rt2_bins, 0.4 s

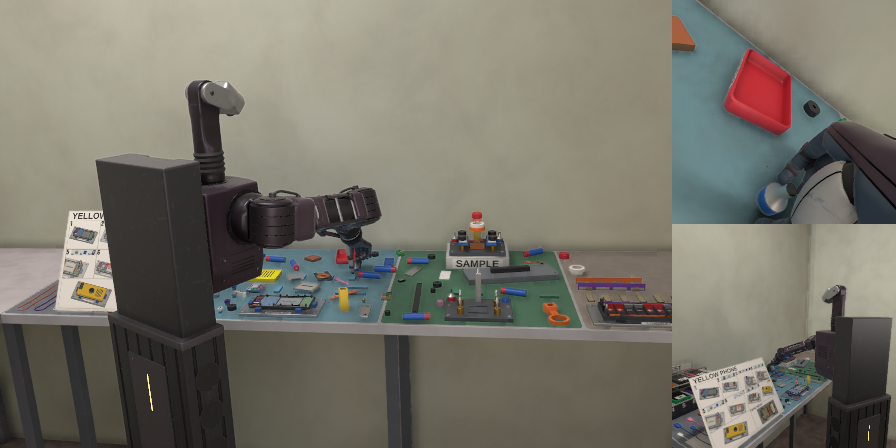R 624 88 13, 0 0 -100, 96 29 0, 20, tips 13 17 104, 12 62 105, 6 36 62, -8 34 56, -18 33 50. Base. Camera -849 -1157 669, 72 64 -26, 65 -75 -5

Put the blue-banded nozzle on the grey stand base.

0 128 128 128 128 128 128 218 128 132 128 128 123 128 128 128 128 128 128 128 128 128 128 128 128 128
